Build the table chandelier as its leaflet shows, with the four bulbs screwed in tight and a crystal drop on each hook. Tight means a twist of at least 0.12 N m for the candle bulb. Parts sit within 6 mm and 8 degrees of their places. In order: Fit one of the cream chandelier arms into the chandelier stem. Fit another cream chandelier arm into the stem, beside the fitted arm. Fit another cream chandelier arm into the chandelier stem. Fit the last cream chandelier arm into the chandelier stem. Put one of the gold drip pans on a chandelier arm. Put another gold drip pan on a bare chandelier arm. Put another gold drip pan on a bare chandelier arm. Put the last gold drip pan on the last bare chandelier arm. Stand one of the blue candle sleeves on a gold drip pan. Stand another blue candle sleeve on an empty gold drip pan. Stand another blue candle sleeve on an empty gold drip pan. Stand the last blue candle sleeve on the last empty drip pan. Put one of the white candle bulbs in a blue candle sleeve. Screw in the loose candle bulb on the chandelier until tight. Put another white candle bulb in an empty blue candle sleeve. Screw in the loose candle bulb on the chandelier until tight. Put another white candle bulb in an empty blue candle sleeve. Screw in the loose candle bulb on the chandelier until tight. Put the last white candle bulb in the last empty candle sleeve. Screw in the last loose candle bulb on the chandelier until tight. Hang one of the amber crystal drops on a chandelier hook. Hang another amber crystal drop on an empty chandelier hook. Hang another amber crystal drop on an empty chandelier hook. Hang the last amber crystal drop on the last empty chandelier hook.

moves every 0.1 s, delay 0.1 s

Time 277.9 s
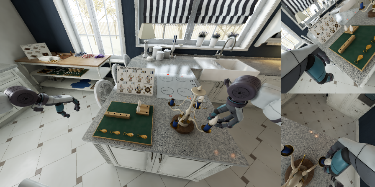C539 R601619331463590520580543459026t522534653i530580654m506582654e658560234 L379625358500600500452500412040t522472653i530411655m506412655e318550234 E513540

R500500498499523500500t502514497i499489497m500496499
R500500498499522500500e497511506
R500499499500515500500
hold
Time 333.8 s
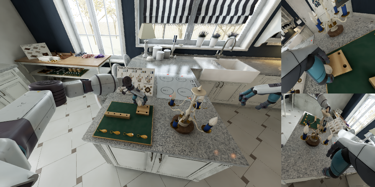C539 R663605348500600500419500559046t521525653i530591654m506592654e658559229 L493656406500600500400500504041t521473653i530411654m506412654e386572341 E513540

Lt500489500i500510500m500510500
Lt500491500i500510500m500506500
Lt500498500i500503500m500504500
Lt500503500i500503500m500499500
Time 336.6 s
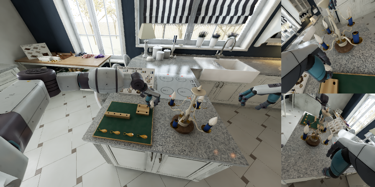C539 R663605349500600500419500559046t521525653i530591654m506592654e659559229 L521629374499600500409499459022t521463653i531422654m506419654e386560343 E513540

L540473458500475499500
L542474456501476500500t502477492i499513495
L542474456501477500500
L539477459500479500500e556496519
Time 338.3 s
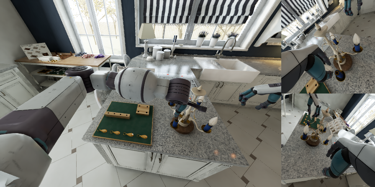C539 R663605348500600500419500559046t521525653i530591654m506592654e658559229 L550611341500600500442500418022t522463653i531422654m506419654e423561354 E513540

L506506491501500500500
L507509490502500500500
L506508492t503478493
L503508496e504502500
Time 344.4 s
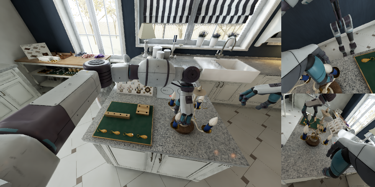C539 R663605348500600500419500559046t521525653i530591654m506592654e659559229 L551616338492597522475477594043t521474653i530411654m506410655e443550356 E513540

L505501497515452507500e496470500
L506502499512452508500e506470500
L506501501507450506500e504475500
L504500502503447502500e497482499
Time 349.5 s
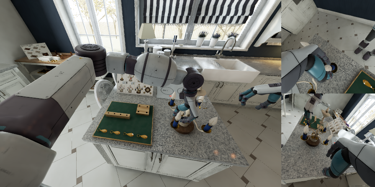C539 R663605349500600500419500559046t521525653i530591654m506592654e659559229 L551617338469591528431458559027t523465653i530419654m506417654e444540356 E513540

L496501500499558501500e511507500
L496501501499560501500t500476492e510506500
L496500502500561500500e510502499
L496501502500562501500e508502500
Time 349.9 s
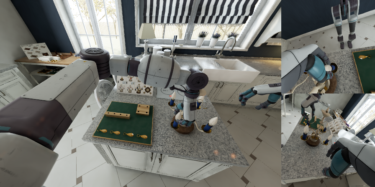C539 R663605348500600500419500559046t521525653i530591654m506592654e659559229 L551617338504591542506458590027t522465653i530419654m506417654e447542356 E513540

L497501503500562501500e507499500
L498501504500562501500
L498500505501562501500e502495499
L499501505501561501500e500493499
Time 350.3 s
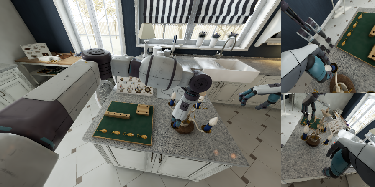C539 R663605348500600500419500559046t521525653i530591654m506592654e659559229 L551617339533590527567457561027t522465653i530419654m506416654e447542356 E513540

L500501505501559501500e499491500
L500501503501542501500e498494500
L500500502501520501500
hold
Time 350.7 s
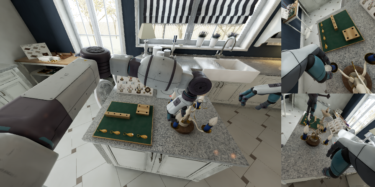C539 R663605348500600500419500559046t521525653i530591654m506592654e659559229 L551617339543590501590457504027t522465653i530419654m506416654e447540356 E513540

Lt500477493
Lt499484496i499511497m500507498
Lt499490497i500507498m500505498
Lt500497500i500502500m500501500
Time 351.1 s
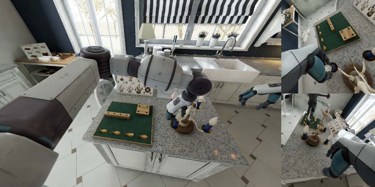C539 R663605349500600500419500559046t521525653i530591654m506592654e659559229 L551617339542591501591458503029t521466653i530417655m506415655e447540356 E513540

Lt501500500i500499500m501500500
Lm500499500
Lt500500499i500499500
Lt500501500m500499500
Lt500503500i500497500m500496500
Lt500507500i500494500m501494500
Lt500506500i499493499
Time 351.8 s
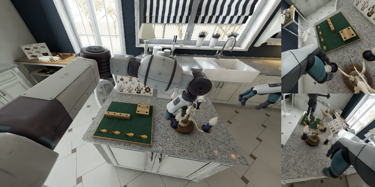C539 R663605349500600500419500559046t521525653i530591654m506592654e659559229 L551617339542591501591458503037t522470653i530414655m506411655e447540356 E513540

Li499497500m500499500
L500500499500493500500t500501500
L500500498500473500500m500502500
L500500496500453500500m500501500e503506500
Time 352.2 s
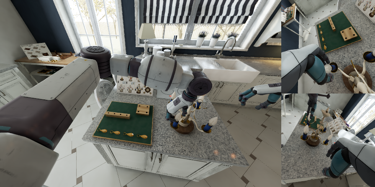C539 R663605349500600500419500559046t521525653i530591654m506592654e659559229 L551617339542591507589458516043t522473653i529410655m506410655e447541356 E513540

L500501496500441500500e503505500
L501500496500438500500e501503500
L502500496499438500500e499504501
L503500496499438500500e497503501
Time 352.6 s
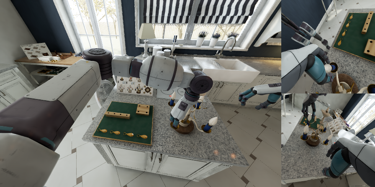C539 R663605349500600500419500559046t521525653i530591654m506592654e658559229 L551617339522590536547457577043t522473653i529410655m506410655e448542356 E513540

L503500498499438500500e495501500
L504499499500438500500
L504499500500440500500e491496500
L504501500499441499500e490495501
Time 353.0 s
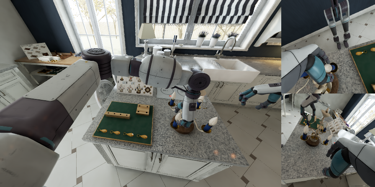C539 R663605349500600500419500559046t521525653i530591654m506592654e659559229 L551617338486590541472457586043t522473653i529410655m506410655e447542356 E513540

L504501501500442499500e489492501
L504500502500443499500e489490500
L503500503500444499500e489488499
L502499504500445499500
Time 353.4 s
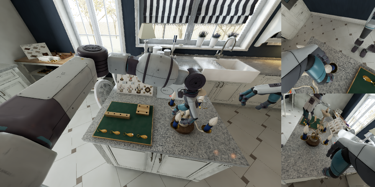C539 R663605348500600500419500559046t521525653i530591654m506592654e658559229 L552617337461590518419457539043t522473653i529410655m506410655e443537356 E513540

L502499504501446499500
L501501504501447500500e493487499
L501501504500447500500e495485499
L500500505501446500500e496486498
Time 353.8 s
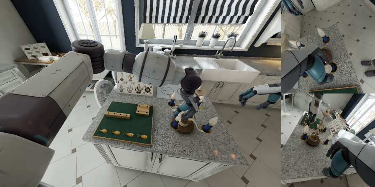C539 R663605348500600500419500559046t521525653i530591654m506592654e658559229 L552617337461590482417457465043t522473653i529410655m506410655e441532355 E513540

L499500505501446500500e497489499
L498499504501446500500e499490499
L497500503501446500500e501492499
L497500503501446500500
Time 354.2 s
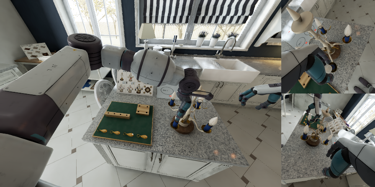C539 R663605348500600500419500559046t521525653i530591654m506592654e659559229 L553617338484590461464457417043t522473653i529410655m506410655e440529355 E513540

L497499503501445501500e506493499
L496501501500444501500
L496500501500442501500e511495499
L496500500500441501500e512496499
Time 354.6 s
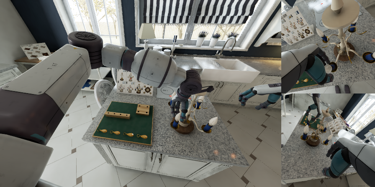C539 R663605348500600500419500559046t521525653i530591654m506592654e658559229 L552617339518590460535457417043t522473653i529410655m506410655e442527355 E513540

L496499499500441502500e514498499
L496501497500448502500e512502500
L498500498500469502500
L500500499500489501500
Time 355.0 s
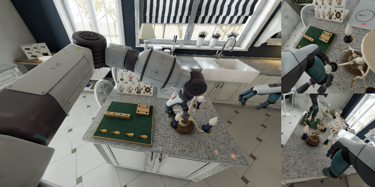C539 R663605349500600500419500559046t521525653i530591654m506592654e658559229 L552617339536590477576457450043t522473653i529410655m506410655e446527355 E513540

hold
L500500500
Lm500501500
Lt500497500i500504500m500505500
Lt500493500i500507500m500505500
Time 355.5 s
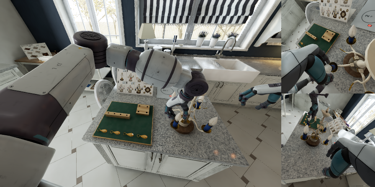C539 R663605349500600500419500559046t521525653i530591654m506592654e659559229 L552617339536590477576457450039t522472653i529413655m506413655e446527355 E513540

Lt500490501i500505500m500505500
Lt500497501i500505500m500506500
Lt500501500i501500500m500501500
Lt500495498i500505499m500503499
Lt501483495i500511497m500505497
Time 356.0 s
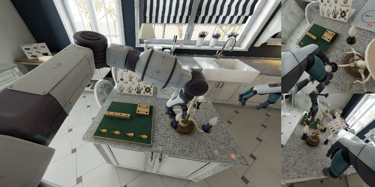C539 R663605349500600500419500559046t521525653i530591654m506592654e659559229 L552617339536591477576457450029t522467653i530417655m506417655e446527354 E513540

L500500500500501500500t501482495i500512497
L501500500500516500500t501482496i500512497m500507498
L503500501500539500500t501483496e494499500
L504500501500554499500
L505500501500559499500e489499500
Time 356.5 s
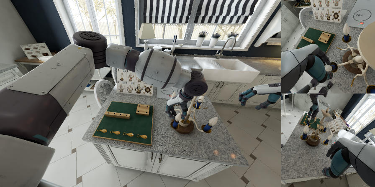C539 R663605349500600500419500559046t521525653i530591654m506592654e658559229 L552617339521591464547458422027t522465653i530418654m505417655e444527355 E513540

L504500499500559499500t501479494i499514496m501509497e489501501
L504500499500558499500t501477493i499516496e490502501
L503501497499556499500t501476492i499517495m501510496e490506501
L503499497499555498500i499516495
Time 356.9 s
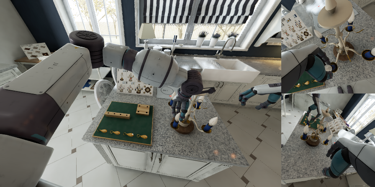C539 R663605348500600500419500559046t521525653i530591654m506592654e658559229 L553617338488591460476458412027t522465653i530419655m505417655e442527355 E513540

L502500496499554498500e493509501
L501501495498554499500t501477493e496509502
L501500495498554500500e498510501
L501500495498554500500e500512501
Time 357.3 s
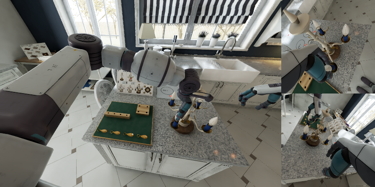C539 R663605348500600500419500559046t521525653i530591654m506592654e659559229 L553617338466591476427458446027t522465653i529419654m505417654e441530355 E513540

L499500495499553499500e501513501
L498501495499553500500e503514502
L497501497499554500500e505515502
L498500497499554500500t501477493i500515495m501509497
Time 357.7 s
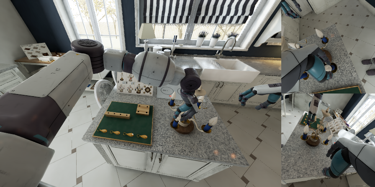C539 R663605348500600500419500559046t521525653i530591654m506592654e659559229 L552617337459591510411458519026t522465653i529419654m506417654e442536356 E513540

L497501497499555501500e509513500
L497501498499556501500
L497500499499557501500e511509500
L496502499499558501500
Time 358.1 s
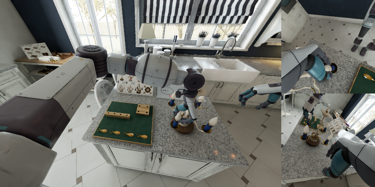C539 R663605349500600500419500559046t521525653i530591654m506592654e659559230 L551617338475591533443458571026t522465653i530419654m506417654e444541356 E513540

L496501501500560501500e511505500
L496501503500561501500e510502500
L496501503500562501500e509499499
L496502503500562501500e507500500
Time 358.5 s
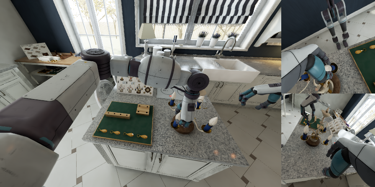C539 R663605348500600500419500559046t521525653i530591654m506592654e659559229 L551617338513591540525458587026t521464653i530419654m506417654e447542356 E513540

L498501505501562501500e505497500
L498501505501562501500e503496500
L499501506501561500500e501493500
L500501505501559500500e498492499
